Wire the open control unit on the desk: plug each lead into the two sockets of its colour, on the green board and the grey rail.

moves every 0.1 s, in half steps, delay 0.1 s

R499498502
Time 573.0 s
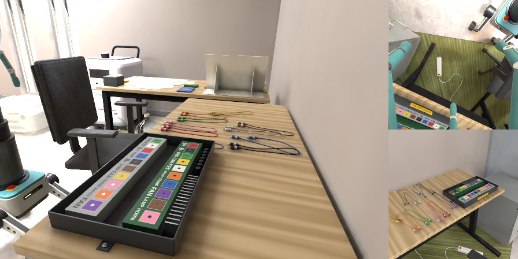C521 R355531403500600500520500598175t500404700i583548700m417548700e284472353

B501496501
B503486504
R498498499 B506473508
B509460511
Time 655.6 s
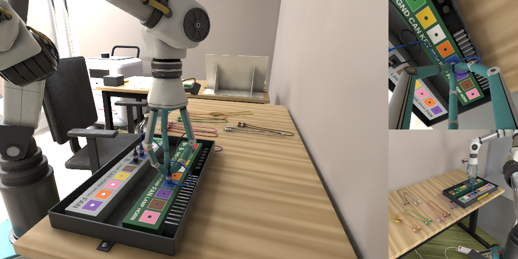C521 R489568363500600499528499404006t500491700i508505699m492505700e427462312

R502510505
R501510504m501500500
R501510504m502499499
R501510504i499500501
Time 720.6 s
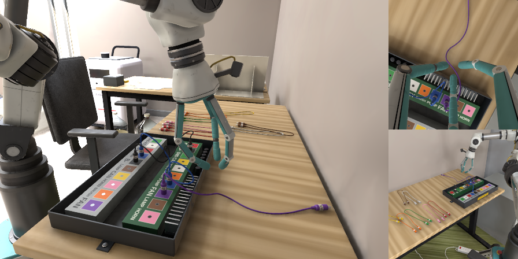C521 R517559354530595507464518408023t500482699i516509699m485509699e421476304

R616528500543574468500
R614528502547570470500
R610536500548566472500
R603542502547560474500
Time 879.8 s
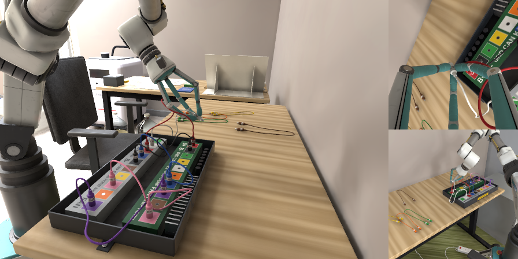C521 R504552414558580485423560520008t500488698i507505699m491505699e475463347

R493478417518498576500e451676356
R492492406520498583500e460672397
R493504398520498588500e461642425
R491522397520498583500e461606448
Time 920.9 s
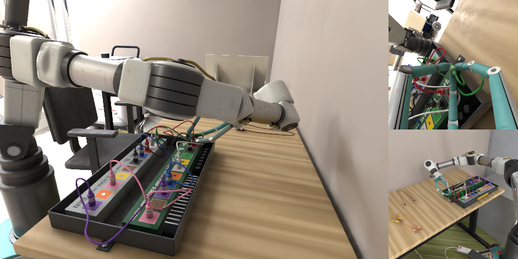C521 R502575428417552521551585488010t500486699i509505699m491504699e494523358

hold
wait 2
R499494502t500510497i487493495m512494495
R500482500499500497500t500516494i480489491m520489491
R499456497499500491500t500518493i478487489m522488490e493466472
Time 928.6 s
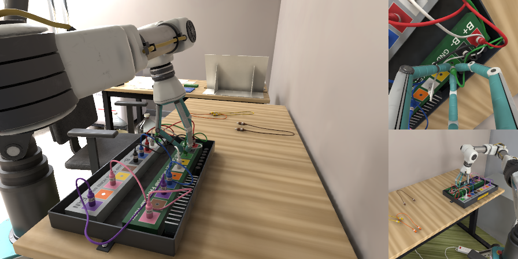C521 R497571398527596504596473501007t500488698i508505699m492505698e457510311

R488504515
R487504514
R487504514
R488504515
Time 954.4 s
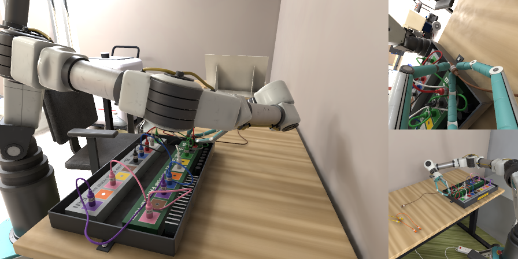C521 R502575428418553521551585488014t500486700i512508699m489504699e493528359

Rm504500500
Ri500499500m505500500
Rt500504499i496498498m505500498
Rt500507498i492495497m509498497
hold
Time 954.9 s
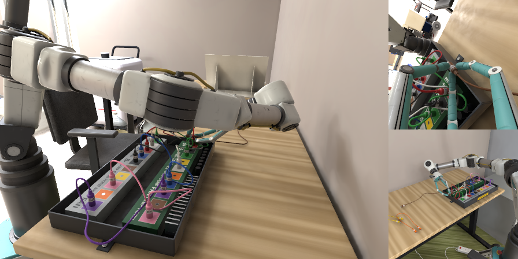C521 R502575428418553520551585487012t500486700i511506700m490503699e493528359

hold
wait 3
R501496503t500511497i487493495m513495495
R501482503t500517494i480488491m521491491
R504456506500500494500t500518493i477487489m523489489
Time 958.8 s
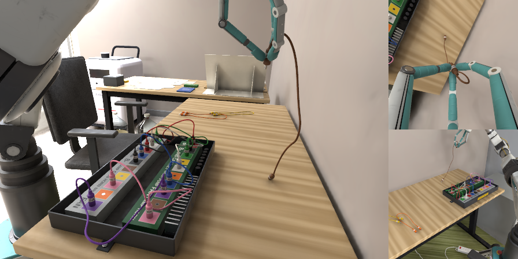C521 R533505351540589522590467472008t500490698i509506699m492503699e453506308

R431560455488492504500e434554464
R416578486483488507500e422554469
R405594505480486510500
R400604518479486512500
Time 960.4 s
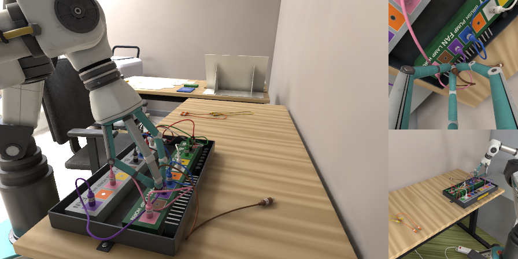C521 R485566345538592501592462502008t500490698i509506699m492503699e388520296

R501508503
hold
hold
hold
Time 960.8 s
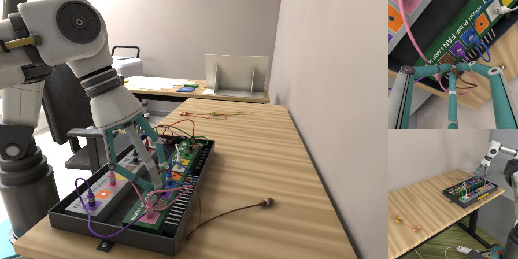C521 R485568345538592501592462502008t500490698i509506699m492503699e388520296

hold
hold
R501500503
R501498503
hold
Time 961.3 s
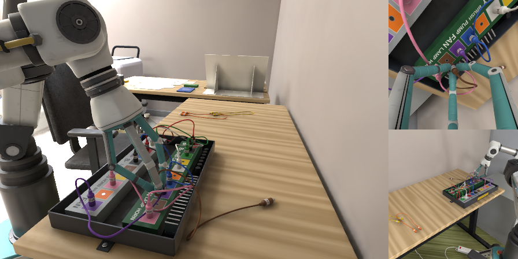C521 R485568345538592501592462502008t500490698i509506699m492503699e388520296

hold
hold
R498512499503498499500
R496522499505498498500e451526513
R496526499
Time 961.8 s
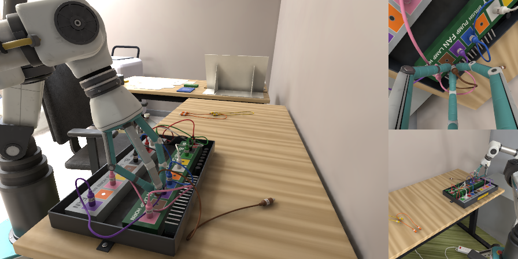C521 R485568345538592502592462502008t500490698i509506699m492503699e387520297

R500522500
R504516501
R504510499
R503508503
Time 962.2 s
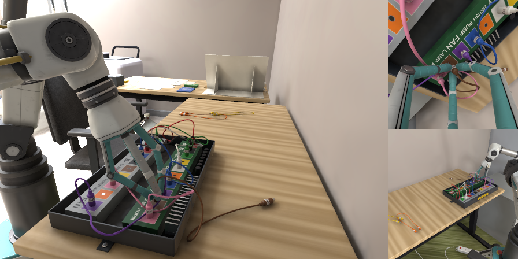C521 R485571345539592504592461502008t500490698i509507699m492504699e384522298

R502508507
R497508508
R496508505
R496508499
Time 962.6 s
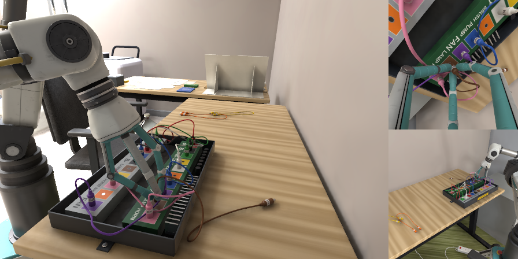C521 R484572345539592504592461502007t500490698i509507699m492504699e384522298

R499508496
R503508497
R506510500
R505510504
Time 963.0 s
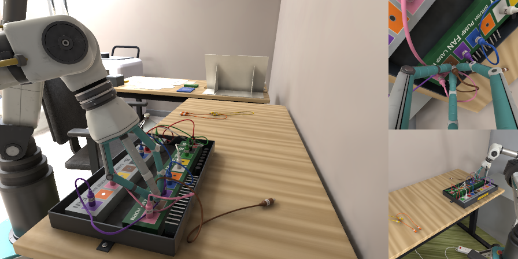C521 R484572344540592504592460502007t500490698i509507699m492504699e382522298

R501512504
hold
hold
hold
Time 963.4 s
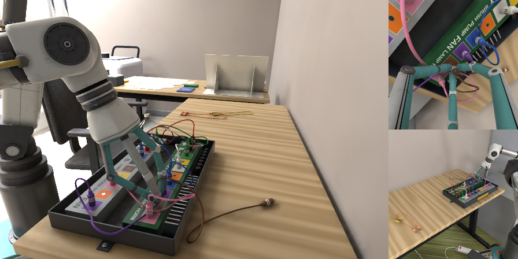C521 R484572344540592504592460502007t500491698i509508699m492504699e383522298

R499510502
hold
R501512503
hold
R502514505
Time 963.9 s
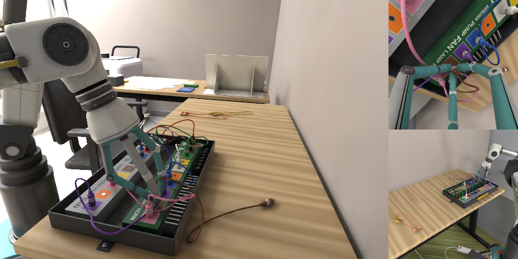C521 R484572344540592504592460502007t500491697i509508699m492504699e382522298

Rt500514495m522488490
R501508504t500509497i485488492m516492493
R501502503t500499500i497495497m503499498e483510505
R501500503t500492502i506500500m494505501
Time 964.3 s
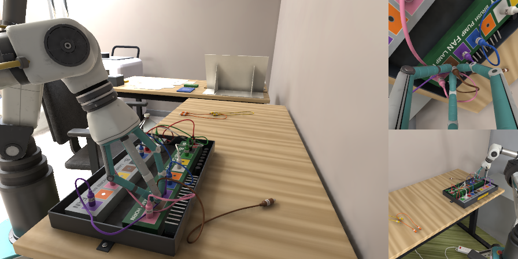C521 R484573345540592504592460502007t500491697i509509699m491504699e383522298

R502500501499500504500t500491502i507500500m493505501
R504494501498500512500t500492502i507501501m493506501
R509488505498500523500t500497501i506501501m494504501
R514480507497500539500
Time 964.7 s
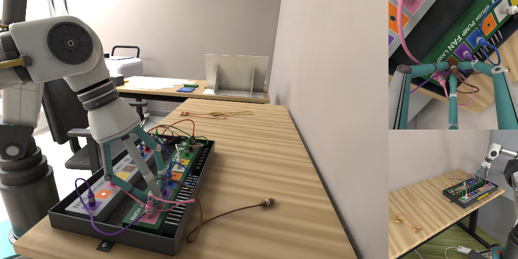C521 R484572344537593503593463502022t500482699i515508699m485509699e385522297

R516476508495500551500t500501500m500499500e627454487
R516476508493500551500m502499500
R513482506494500540500i501502501
R506490506i501503501m501499500
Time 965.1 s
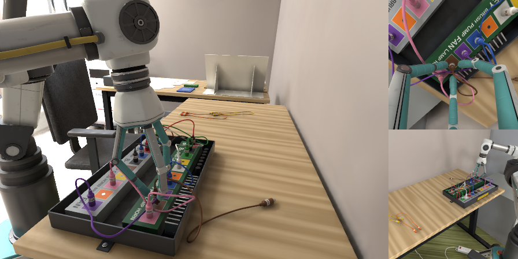C521 R485569345511599501599489503025t500482700i517508699m483510700e407513295

R502496505499500510500i500503501
Ri499502500
hold
hold
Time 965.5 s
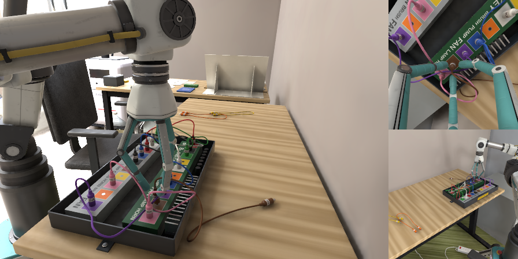C521 R485567345500600500600500503024t500482700i517509700m484509700e415511295

R500502500i500501500
R496502499500502500500t500504500i497499500m503499500
Rt500506500i495497500m505498500
Rt500506500i495497500m505497500
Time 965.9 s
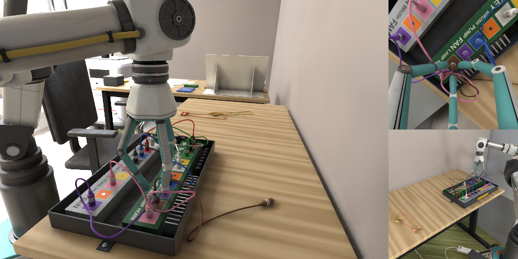C521 R485567345500600500600500502020t500484700i515509700m486508700e415511295

Rt500506500i495497500m505497500
Rt500503499i497498499m502498499
Rt500507498i492495497m508496497
Rt500501500i498499500m501499500
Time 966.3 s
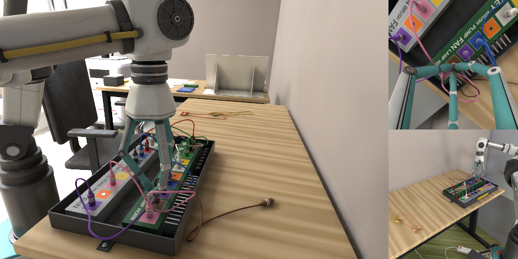C521 R484567345500600500600500502007t500491699i509505699m491505699e414511295

Rt500499501i500500501m500500501
Rt500502499i497499499m502499499
Rt500507497i491495496m508495496
Rt500504498i495498498m504498498
R501502503t500504499i495497498m505497499
Rt500506498i492495497m507496497
R501504503m508495497
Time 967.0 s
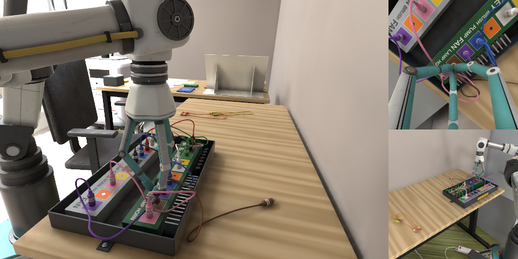C521 R484567345500600500600500502002t500493699i507504699m493504699e414511295

R503508503
R503510503m507496497
R503512503
R503514503t500506498i491495497m508495497
R503516503t500508497i489494495m511494496
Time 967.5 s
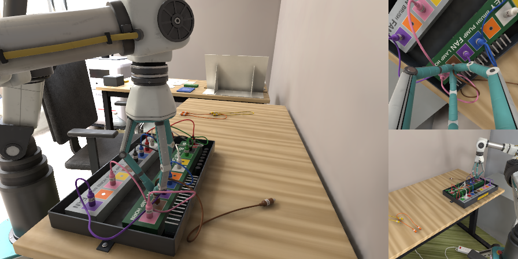C521 R485568345500600500600500502002t500493698i506504698m493504698e415511295

R503518503t500509497i488493495m512493496
R503520503
R502520501m512493495
R502522501
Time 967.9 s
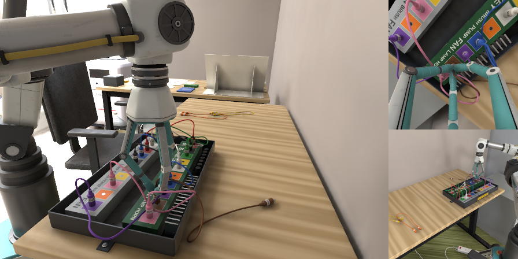C521 R485568345501600500600499502002t500493698i506503698m493504698e415511295

R502524501
R502526501
R500524500
R500526500
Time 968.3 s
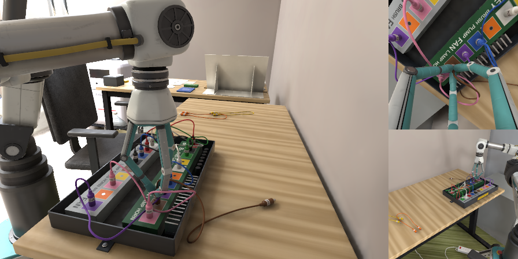C521 R485570345501600500600499502002t500494698i506504698m492504698e415511295

R499522502
R499524502
R502528501
R502530501
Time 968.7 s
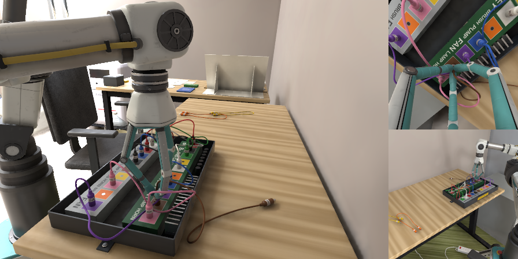C521 R485570345501600500600499502002t500494698i506504698m492504698e414511295

hold
Rt500507498i491494497m510495497
Rt500505499i494496498m508496498
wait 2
R502532501
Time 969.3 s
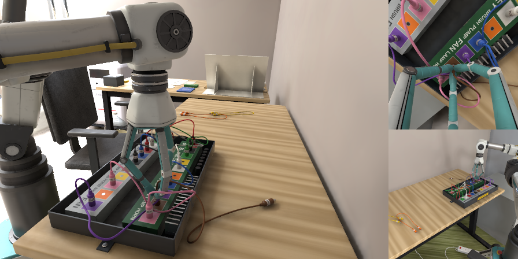C521 R485571345501600500600499502002t500494698i506504697m492504697e414511295

R502534501
hold
R502532501t500504499i494496499m508496499
R502518501t500501500i497498500m504498500e482510498
R502502501t500494502i504501502m498502502
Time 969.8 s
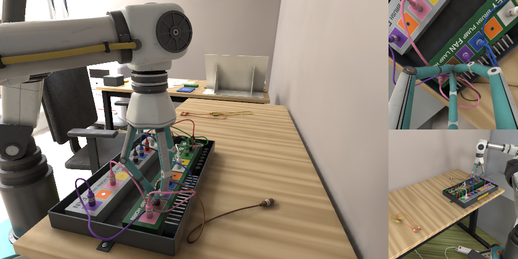C521 R485571345501600500600499502002t500494697i506504697m492504697e414511295

R502498501t500490502i508504502m494504502
R501496503t500490502i509505502m493505502
R499490504i508505502
R500480506t500498500i506504501m498501500
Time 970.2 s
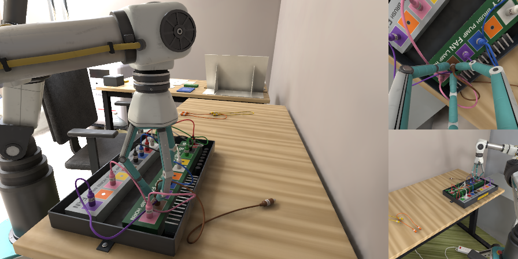C521 R485570345500600500600500502017t500484700i512507699m487508699e415512295

R504464506501506498500i505503501
R509448505501516496500
R517442506505534493500i501501500e487482500
R527444507508550490500i499501500
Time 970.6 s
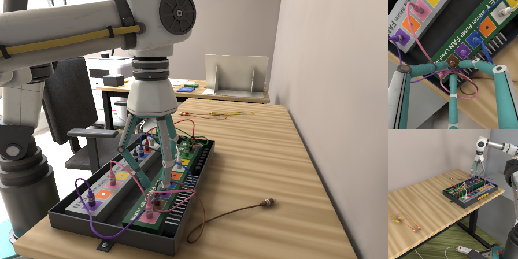C521 R486564345501600501600499498024t500482700i518509700m485509699e416511295

R535460508512566485500i497500500
R541480510517576483500
R545500509520582484500i498499500e466510494
R547510510524584485500e465512496
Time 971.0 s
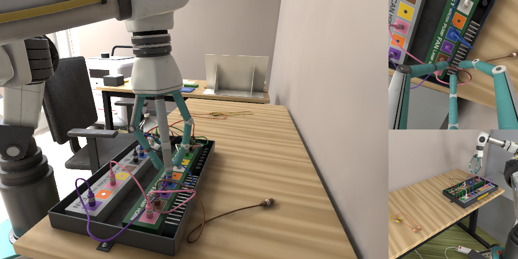C521 R492556346511599505592492461023t500482700i516510700m485509699e415509296

R548516508526586486500e463514496
R545518509530584487500e459514496
R545518509534582488500e461516497
R545518509536582489500e461518497
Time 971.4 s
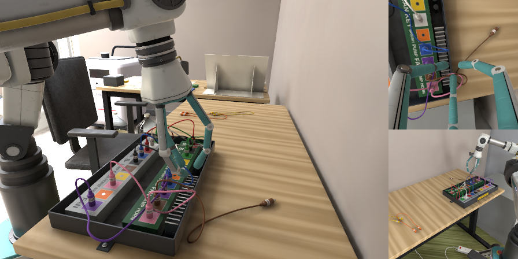C521 R501558348524596512558495419023t500482700i515509700m485509699e412510295

R548518508539582490500
R547518510541580491500
R545518509544578494500
R545518509546576495500e468520500
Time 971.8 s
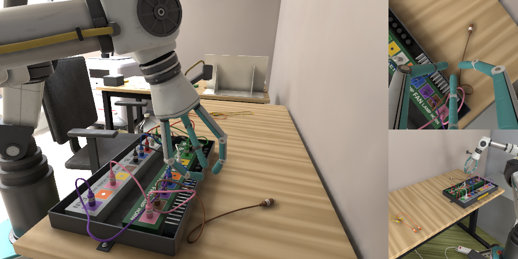C521 R510560350538591519511515402023t500482700i515509700m485509699e409512295

R545518509550574496500e470524500
R547520510552572497500e472526501
R547528510555572500500e475524500
R547536510557568501500t500501500e477522500
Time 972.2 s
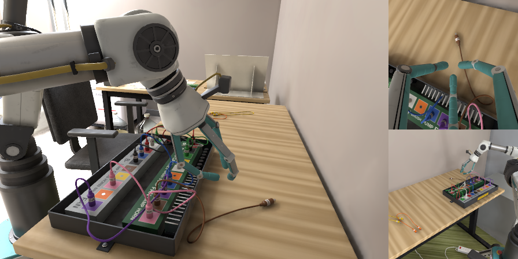C521 R520563351550583525468544416023t500482700i515509700m485509699e406515295

R542542508554562502500e477522500
R535544508548552502500e478524501
R527538507538538501500
R519530507525526500500
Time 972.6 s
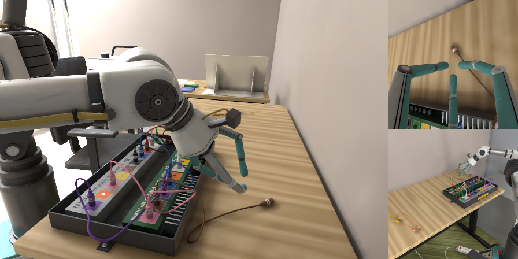C521 R528569353560574530441566454022t500483700i515509700m485509699e405518295

R509516503513514500500
R505508504
hold
R501502504
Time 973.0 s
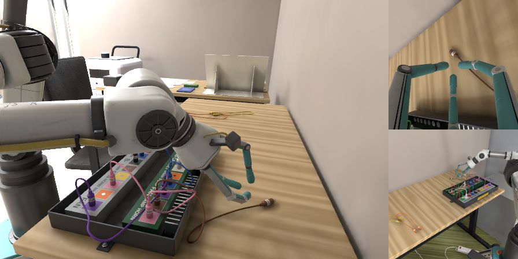C521 R531572353564571531436571469022t500483700i515509700m485509699e405520295

hold
R502502505
R507506505
R517510506
R533518509
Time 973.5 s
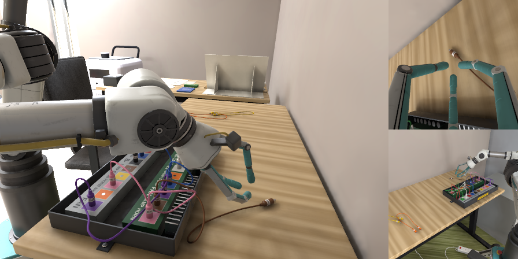C521 R531572354564571531436571469022t500483700i515509700m485509699e405520295

R547524512
R554532515e545506505
R554536515
R546536514
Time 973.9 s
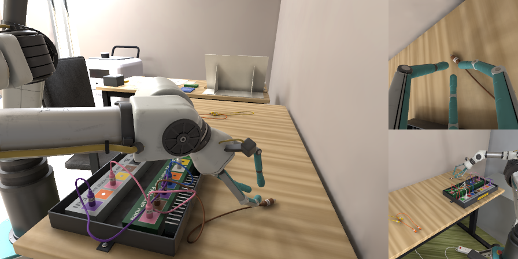C521 R538576355563571531436570469022t500483700i515509700m485509699e413519296

R534530512
R518524508
R510520508
R504514506
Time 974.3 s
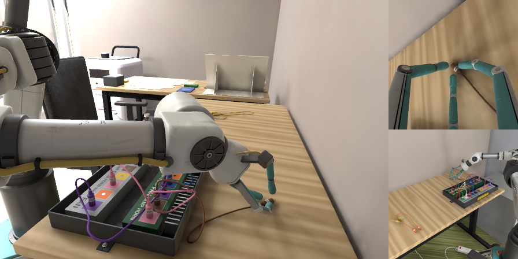C521 R545582357563571531436571469022t500483700i515509700m485509699e421519297

R501512503t500503500i497498499m502499500
R499510502t500505500i495497500m504498500
R499510502t500505500m504498500
R501508503t500503500i496499500m504499500
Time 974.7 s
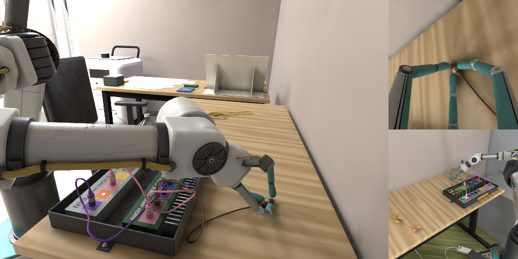C521 R545583357564571531436571469016t500486700i513507699m487507699e421519297

Rt500503499i496499498m504499499
R501500504t500504498i494498497m506498498
R501494504
R501486504
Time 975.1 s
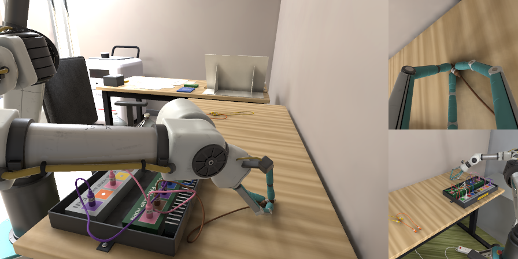C521 R545584357564571531436571469010t500490699i511505699m488505699e421519297

R499480502t500501500m506498498
R494466500497496503500m507498498
R485448499492490506500e482506498
R472428496484480509500i494499499m507499498
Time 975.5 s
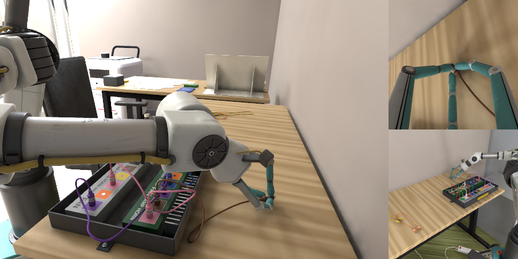C521 R545580357563571531436570468009t500491698i511504698m489505699e421518297

R458414492476470513500
R443406487471458517500i493499498
R434406483469448521500e504490499
R426418483469440523500e511492500
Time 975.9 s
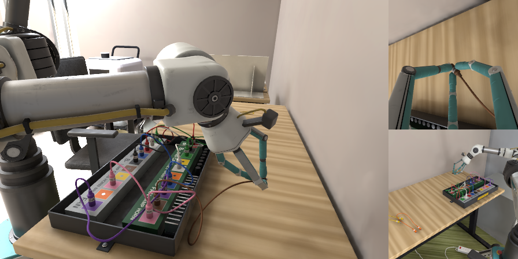C521 R537566355553579531438560449009t500491698i511505699m489505699e420517296

R422434481470434526500e520490503
R419460478474430527500e520486505
R418482480477426528500i493500498e518492504
R416492479484422528500e514494503
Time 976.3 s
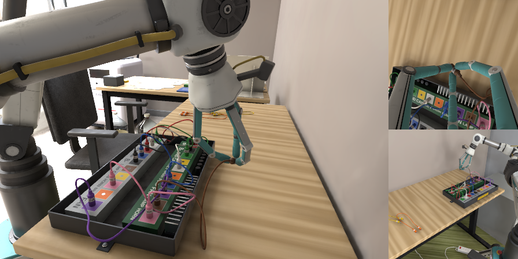C521 R521554351528591531458540419009t500491698i511504699m489505699e424515297

R410496477490420528500e512492502
R411502475496420530500t500499500i493499498e506484502
R415506477500420532500e500470500
R414504479508420530500e492456499
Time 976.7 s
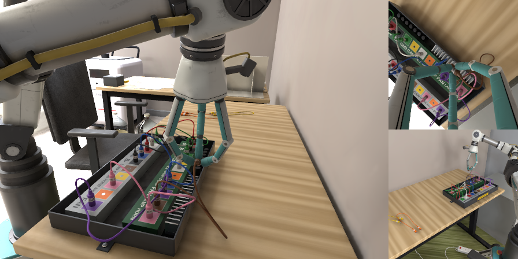C521 R503553346496595530496530405009t500491698i511505699m489505699e428513298

R414502479515422531500t500502499i495498498m505498498e490452499
R418506480517430529500e485454499
R427506483521436526500e489452500
R427506483524440528500t500501500i494499498e486434504
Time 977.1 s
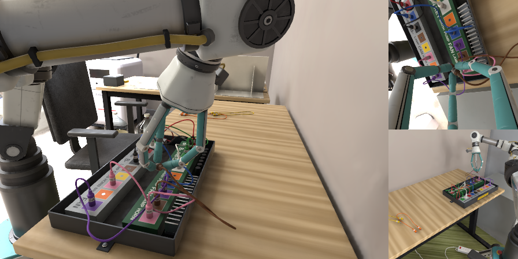C521 R485553342465590527535539415009t500491698i511504699m489505699e428505298

R424506480531440528500m506499498e486414510
R420512481536440530500e492408516
R422520481540442531500e500418519
R426530483541448529500e510438518
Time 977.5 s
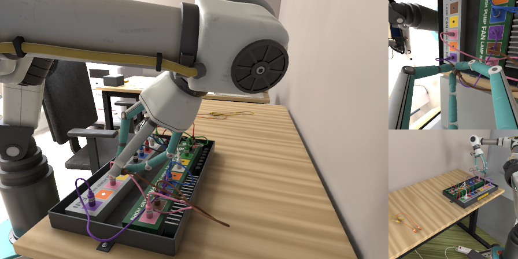C521 R470553337441577524554560442009t500491698i511504699m489505699e427492300

R436546484536458525500e517458517
R447558488531468521500i494500498e518486508
R458564492526476516500
R470560494519482511500
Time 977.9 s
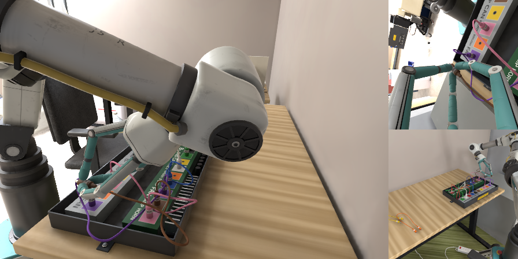C521 R456559334423560521555580474009t500491698i511504699m489505699e431484303

R480546497513488506500
R489534500507494505500i495498498m505498498
R496528501
R499528502
